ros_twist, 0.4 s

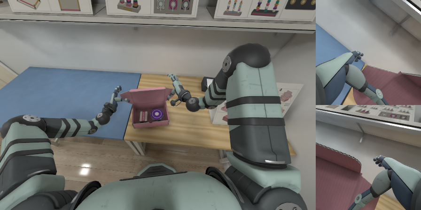R 563 -110 217, 54 54 -64, 81 -12 58, 81, tips 13 -31 88, 18 110 89, 3 111 91, -11 111 88. L 588 149 169, 45 -89 -2, -89 -45 2, 81, tips 13 31 89, 18 -110 89, 3 -110 90, -11 -111 87. Base. Head -6 55. Camera 127 -7 674, 57 -6 -82, -10 -99 0

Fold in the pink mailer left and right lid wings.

right_twist: {linear: {x: 0.024, y: -0.031, z: -0.026}, angular: {x: 0.63, y: 0.19, z: 0.03}}
right_gripper: {position: 0.081}
right_thumb: {thumb_x: 0.000, thumb_y: 0.000, thumb_z: 0.000}
right_index: {index_x: 0.000, index_y: 0.000, index_z: 0.000}
right_middle: {middle_x: 0.000, middle_y: 0.000, middle_z: 0.000}
right_ring: {ring_x: 0.000, ring_y: 0.000, ring_z: 0.000}
left_twist: {linear: {x: 0.000, y: -0.006, z: 0.000}, angular: {x: 0.00, y: 0.00, z: 0.00}}
left_gripper: {position: 0.081}
left_thumb: {thumb_x: 0.000, thumb_y: 0.000, thumb_z: 0.000}
left_index: {index_x: 0.000, index_y: 0.000, index_z: 0.000}
left_middle: {middle_x: 0.000, middle_y: 0.000, middle_z: 0.000}
left_ring: {ring_x: 0.000, ring_y: 0.000, ring_z: 0.000}
cmd_vel: {linear: {x: 0.000, y: 0.000}, angular: {z: 0.000}}
head: {pan: 0.00, tilt: 0.00}
